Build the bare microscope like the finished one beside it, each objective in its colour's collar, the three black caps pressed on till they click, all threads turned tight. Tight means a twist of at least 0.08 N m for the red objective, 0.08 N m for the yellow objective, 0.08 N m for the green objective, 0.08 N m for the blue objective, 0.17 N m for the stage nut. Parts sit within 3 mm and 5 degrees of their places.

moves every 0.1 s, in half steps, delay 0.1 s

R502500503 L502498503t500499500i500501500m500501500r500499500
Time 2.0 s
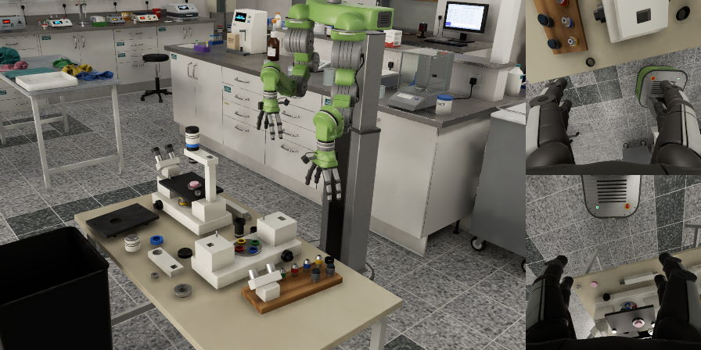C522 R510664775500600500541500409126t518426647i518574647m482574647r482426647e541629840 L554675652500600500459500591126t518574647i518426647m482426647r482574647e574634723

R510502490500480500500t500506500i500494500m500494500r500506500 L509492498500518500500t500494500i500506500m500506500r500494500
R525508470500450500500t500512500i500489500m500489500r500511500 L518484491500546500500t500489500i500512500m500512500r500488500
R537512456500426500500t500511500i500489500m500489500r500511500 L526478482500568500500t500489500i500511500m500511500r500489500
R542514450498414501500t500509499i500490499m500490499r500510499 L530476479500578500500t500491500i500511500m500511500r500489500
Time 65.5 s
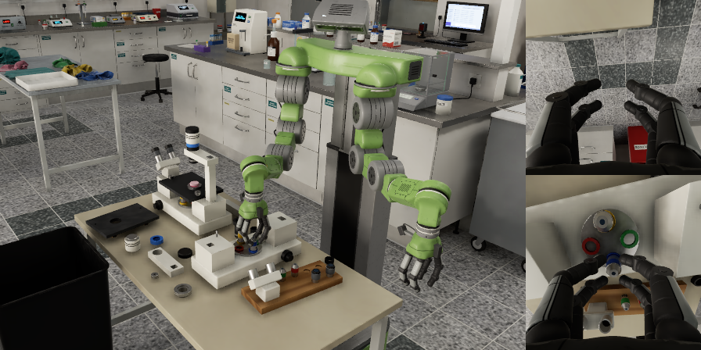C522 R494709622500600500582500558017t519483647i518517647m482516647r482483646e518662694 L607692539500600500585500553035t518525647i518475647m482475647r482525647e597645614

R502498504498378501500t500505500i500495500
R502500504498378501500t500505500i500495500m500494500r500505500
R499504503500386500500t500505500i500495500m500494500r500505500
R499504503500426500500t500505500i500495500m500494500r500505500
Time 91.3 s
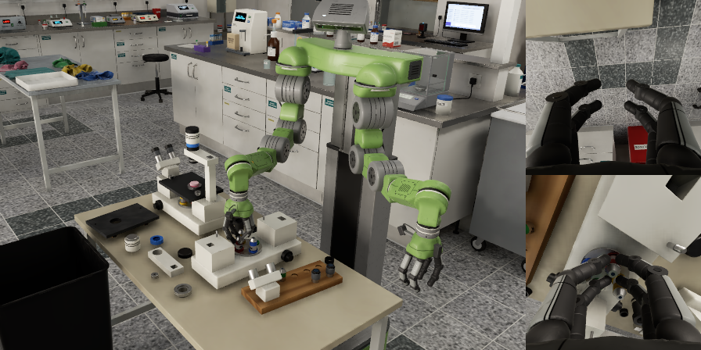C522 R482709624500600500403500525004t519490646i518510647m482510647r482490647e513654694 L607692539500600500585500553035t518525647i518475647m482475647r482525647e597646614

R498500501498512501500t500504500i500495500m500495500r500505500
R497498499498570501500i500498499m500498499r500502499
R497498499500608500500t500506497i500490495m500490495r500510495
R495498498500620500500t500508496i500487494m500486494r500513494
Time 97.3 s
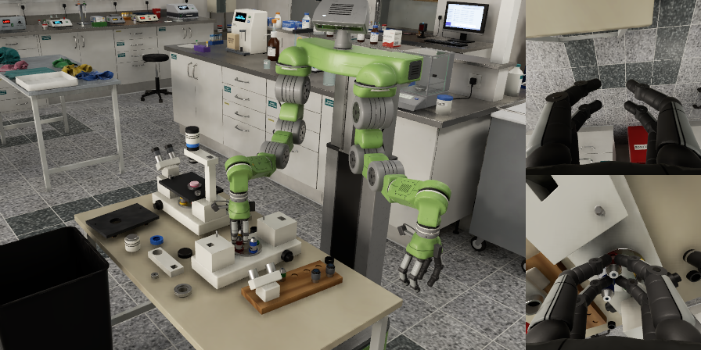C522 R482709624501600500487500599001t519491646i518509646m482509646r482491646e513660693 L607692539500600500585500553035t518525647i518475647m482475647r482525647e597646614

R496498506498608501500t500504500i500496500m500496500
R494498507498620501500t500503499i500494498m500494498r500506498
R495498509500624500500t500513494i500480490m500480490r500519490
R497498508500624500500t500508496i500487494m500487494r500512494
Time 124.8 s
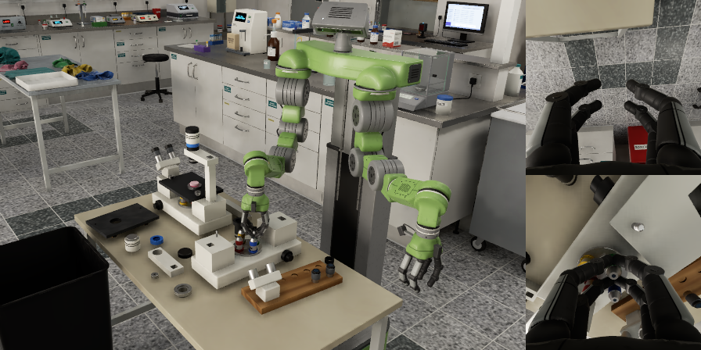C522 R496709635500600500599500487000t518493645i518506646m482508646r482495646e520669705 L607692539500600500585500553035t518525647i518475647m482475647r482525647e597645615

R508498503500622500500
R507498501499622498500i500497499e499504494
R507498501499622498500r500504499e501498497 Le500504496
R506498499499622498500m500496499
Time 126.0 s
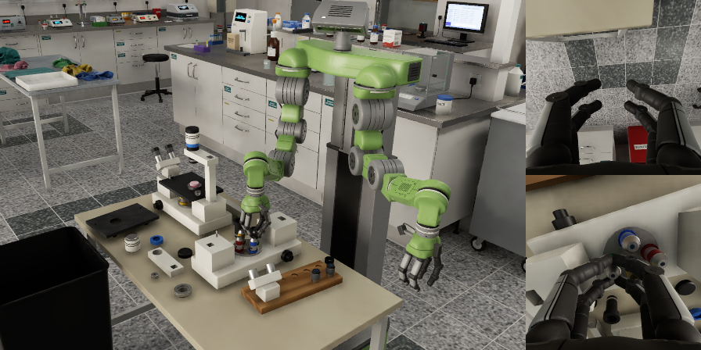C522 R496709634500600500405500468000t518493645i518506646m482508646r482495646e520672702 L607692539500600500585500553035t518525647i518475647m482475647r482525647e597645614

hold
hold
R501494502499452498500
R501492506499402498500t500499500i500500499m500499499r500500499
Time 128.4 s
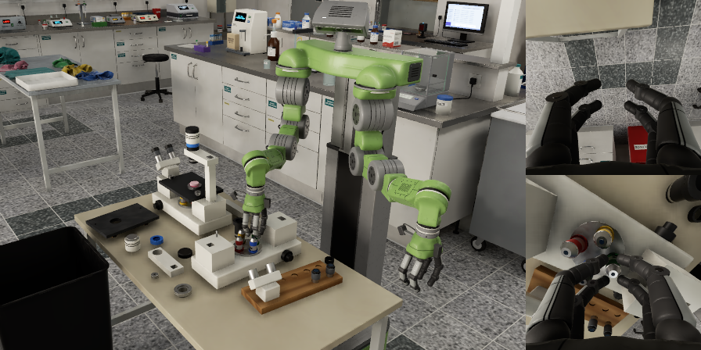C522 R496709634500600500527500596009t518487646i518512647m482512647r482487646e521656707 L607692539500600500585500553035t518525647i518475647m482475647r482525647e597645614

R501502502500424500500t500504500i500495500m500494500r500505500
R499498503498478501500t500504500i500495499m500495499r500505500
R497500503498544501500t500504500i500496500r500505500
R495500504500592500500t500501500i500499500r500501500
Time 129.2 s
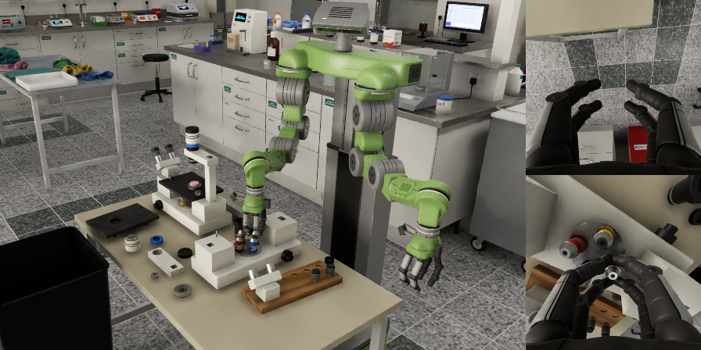C522 R495709635500600500545500589000t518494646i518504646m482505646r482494646e521660707 L608692539500600500585500553035t518525647i518475647m482475647r482525647e597645614

R499498507500624500500t500506497i500490495m500488494r500511495
R499498507500624500500t500500499i500497499m500495498r500503498
R501498506501622502500i500497499m500496498
R503498507500622500500r500503498
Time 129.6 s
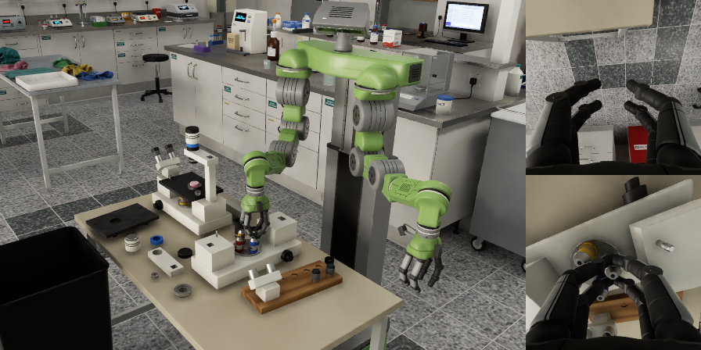C522 R496709635501600500597500523000t518493646i518505646m482506647r482494646e521664706 L608692539500600500585500553035t518525647i518475647m482475647r482525647e597645614

R505498506500624500500
R505500506500624500500
R506500504502624499500m500493497
R506500504501624497500m500494497e499506494
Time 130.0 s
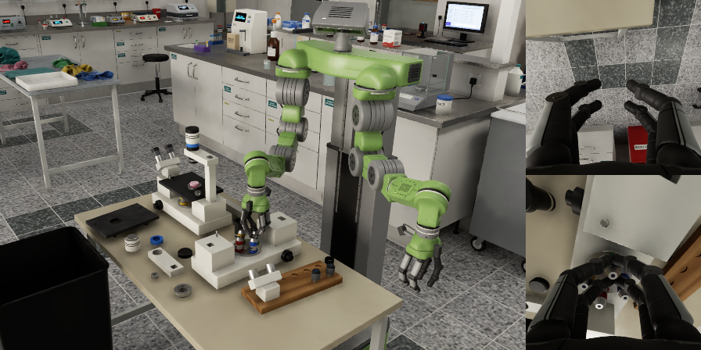C522 R496709635500600499581500441000t518492646i518505646m482507647r482494646e521669705 L607692539500600500585500553035t518525647i518475647m482475647r482525647e597645615

R508500503499624498500
R508500503500624500500e502502495
R506500499500624500500e499498494 Le500510496
R506500499501624497500
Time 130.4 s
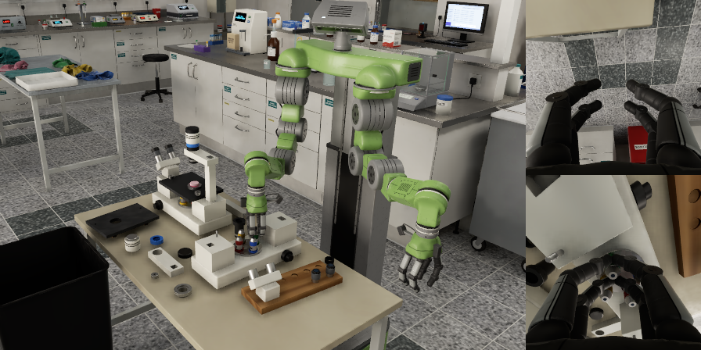C522 R496709634499600499507500400000t518492646i518505646m482508647r482496645e520670704 L607692539500600500585500553035t518525647i518475647m482475647r482525647e597644615

R505500498499624498500
R505498496499622498500e498512490
R503498497499622498500r500501499
R503498497499616498500
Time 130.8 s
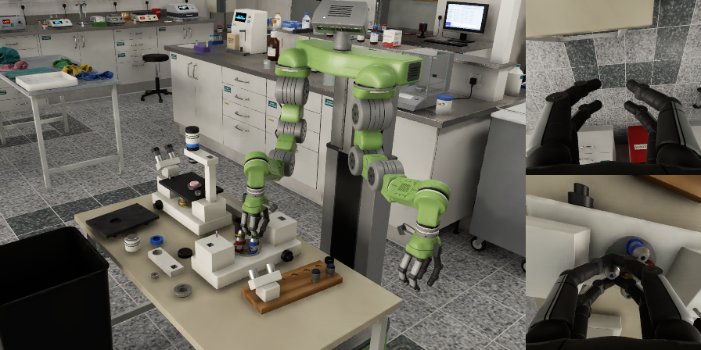C522 R495709634499600500428500430000t518492646i518505646m482508647r482496645e520672703 L607692539500600500585500553035t518525647i518475647m482475647r482525647e597646614

R507498497499576498500m500493497r500498500
R510498498499532498500m500494497
hold
Rm500493497r500495502
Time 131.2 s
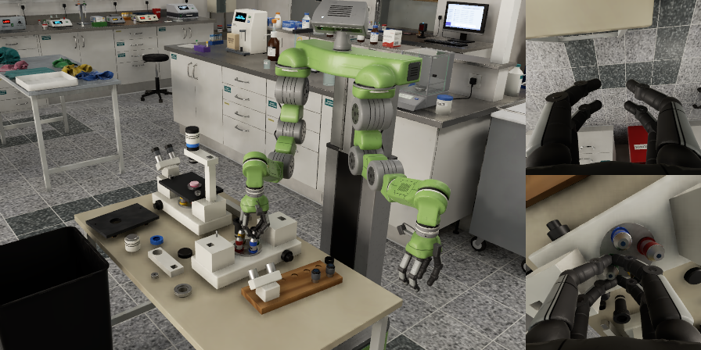C522 R495710634500600500403500478000t518492646i518505646m482510647r482499642e519674702 L607692540500600500585500553035t518525647i518475647m482475647r482525647e597646614

Rt500502499i500497498m500493497
Rt500499500i500501499m500497498r500491503
Rt500494500i500508500m500505499r500484504
Rt500490500i500513501m500510499r500480504
Rm500511500r500478505
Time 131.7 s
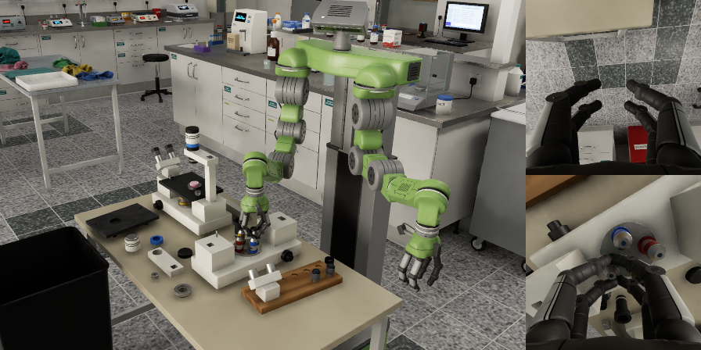C522 R495710634500600500402500478005t518488646i518509646m482511646r482499641e519674702 L607692540500600500585500553035t518525647i518475647m482475647r482525647e597646614

Rt500496501m500511501r500476507
Ri500502500m500509502r500477508
Rt500501500r500478508
R500502500500500500500t500501500m500505502r500491503
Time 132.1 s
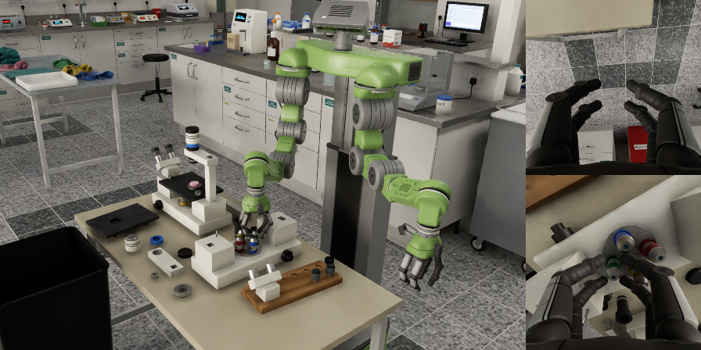C522 R496709633500600500402500478019t518482647i518518647m482517646r482481647e519673701 L608692539500600500585500553035t518525647i518475647m482475647r482525647e597646614

Rm500504502r500495502
Ri500499500m500503502r500498501
R501498506r500499500
R500476504m500502501r500500499
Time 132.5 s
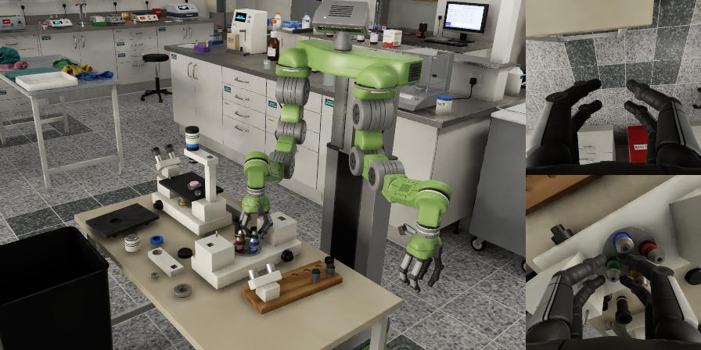C522 R496709632500600500402500478018t518483647i518517647m482518647r482479648e519673701 L608692539500600500585500553035t518525647i518475647m482475647r482525647e597646614

R498450505500496500500r500501499
R484434509498484501500m500499499r500502499
R466434513500470500500r500503499
R437434520500454500500t500501500m500498499r500503499
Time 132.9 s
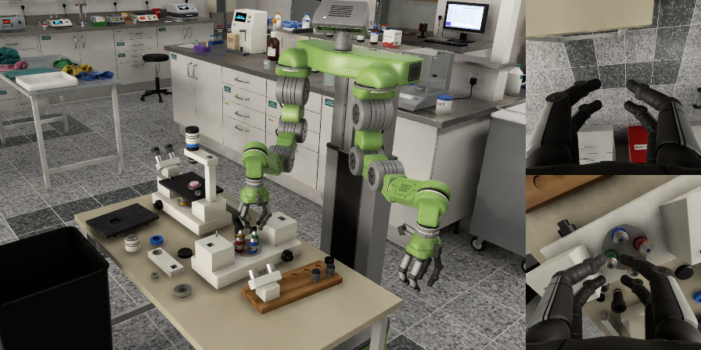C522 R494699633500600500404500471017t518483647i518516647m482518647r482480647e519667701 L607692539500600500585500553035t518525647i518475647m482475647r482525647e597646614

R413436526500444500500r500503500
R398446531500442500500
R392454533500440500500r500501500
R387462536500440500500
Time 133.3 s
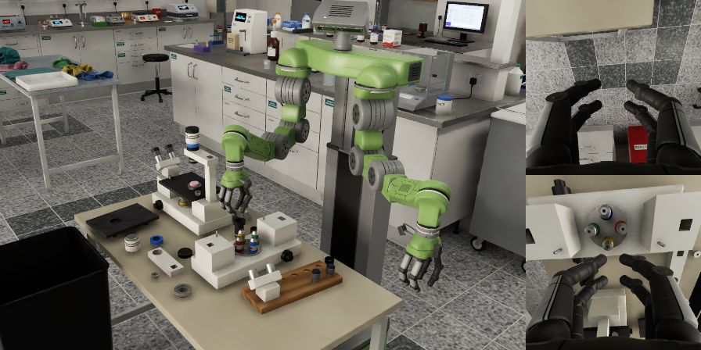C522 R476687638501600500422500438017t518484647i518516647m482517647r482483647e513653701 L607692539500600500585500553035t518525647i518475647m482475647r482525647e597646614

R386470534501440502500
R384476535501440502500
R384480535499438503500
R384484535498440501500
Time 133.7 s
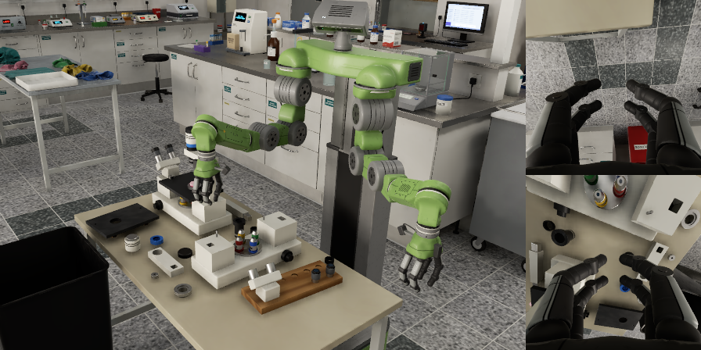C522 R452682645501600500455501411017t518484647i518516647m482517647r482484647e502644700 L607692539500600500585500553035t518525647i518475647m482475647r482525647e597646614

R382486535498440501500
R382488535499440503500
R382488535499440503500e430454494 Le499502498
R384488535499440503500e423460495
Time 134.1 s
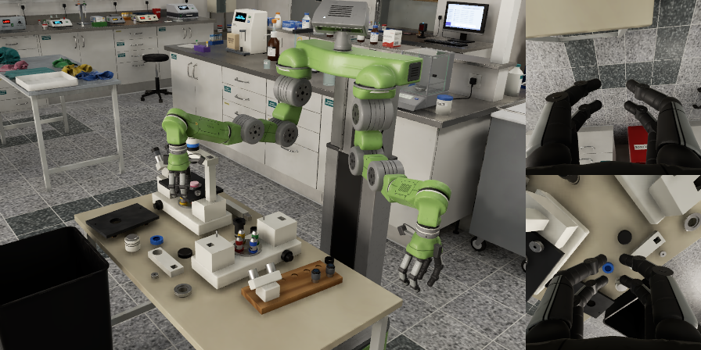C522 R428679652501600500496500400017t518484647i518516647m482517647r482484647e488636699 L607692539500600500585500553035t518525647i518475647m482475647r482525647e597646614

R385486536499440503500e419466495
R386486538499446503500e416470494 Le500494500
R387480536499456503500e417462496 Le500488500
R405482532499474503500
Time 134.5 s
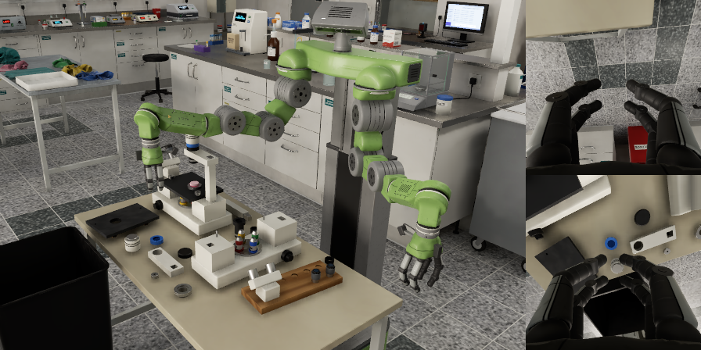C522 R404676659501600500535500406017t518484647i518516647m482517647r482484647e471628698 L607692539500600500585500553035t518525647i518475647m482475647r482525647e597646614

R428488526
R461490515499498503500
hold
hold
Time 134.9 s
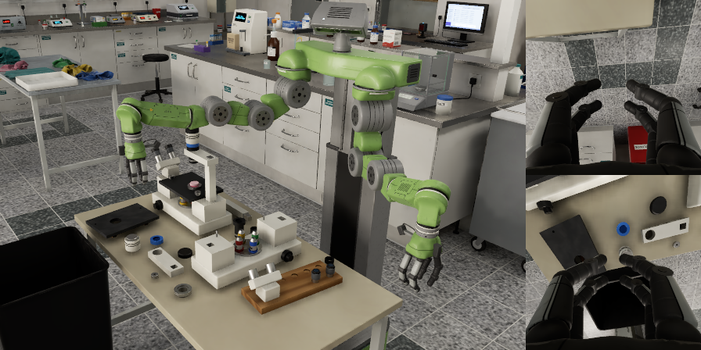C522 R391674664501600500543499410016t518484647i518516647m482517647r482484647e459619698 L607692539500600500585500553035t518525647i518475647m482475647r482525647e597645614

R502500499
hold
hold
hold
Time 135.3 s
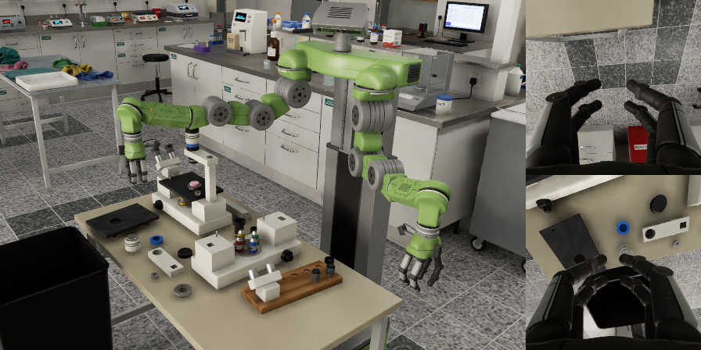C522 R391674663500600500543500410016t518484647i518516647m482517647r482484647e459619698 L607692539500600500585500553035t518525647i518475647m482475647r482525647e597645614

R503500503
B501498500
B504491500
B510481500
B515470500
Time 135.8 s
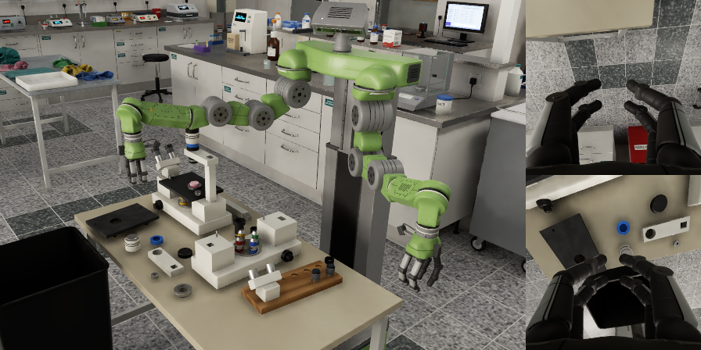C522 R390674664500600500543500410016t518484647i518516647m482517647r482484647e458620699 L607693540499600500585500553035t518525647i518475647m482475647r482525647e596645615

B520460500
B523452500
B526446500
B529441501
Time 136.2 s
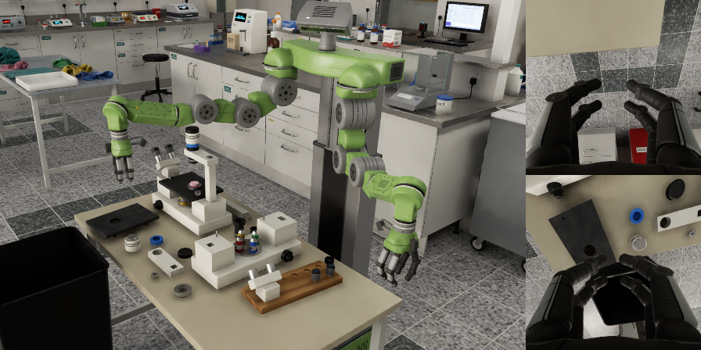C522 R375674671500600500543500410016t518484647i518516647m482517647r482484647e443620706 L591692547500600500585500553035t518525647i518475647m482475647r482525647e580645623

B531438501
B531436501
B530437500
B529439500
